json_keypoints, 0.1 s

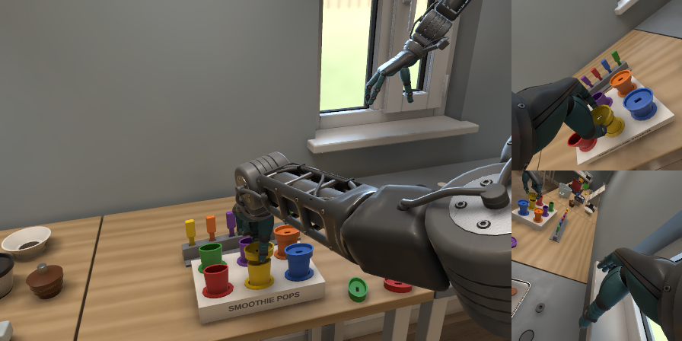R 355 -379 293, 0 0 -100, 91 42 0, 96, tips 15 -12 123, 21 106 124, 4 106 125, -13 107 122. L 510 231 126, 1 1 -100, -64 76 0, 20, tips 15 -22 124, 16 -69 125, 7 -45 63, -10 -42 56. Base. Camera 235 801 568, 40 -83 -40, -91 -42 -4
{"right": {"points": [354.9, -379.1, 413.2, 301.8, -403.1, 293.3, 407.2, -354.7, 293.1], "thumb": [14.9, -12.0, 123.1], "index": [21.1, 105.7, 124.2], "middle": [4.0, 106.3, 125.3], "ring": [-12.5, 106.7, 121.6]}, "left": {"points": [508.9, 230.2, 246.4, 497.2, 246.5, 126.3, 523.1, 215.7, 126.4], "thumb": [15.1, -21.6, 124.2], "index": [15.7, -69.0, 125.1], "middle": [6.5, -44.7, 62.7], "ring": [-9.9, -42.4, 55.8]}, "base": [0.0, 0.0, 0.000]}

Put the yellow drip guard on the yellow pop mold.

{"right": {"points": [354.9, -379.1, 413.2, 301.8, -403.2, 293.4, 407.2, -354.8, 293.1]}, "left": {"points": [509.5, 230.5, 244.2, 502.7, 241.2, 124.2, 518.9, 221.8, 124.2], "thumb": [15.8, -32.2, 122.5], "index": [16.9, -58.2, 122.8], "middle": [6.5, -44.8, 62.7], "ring": [-9.9, -42.4, 55.7]}, "base": [0.1, 0.0, 0.000]}
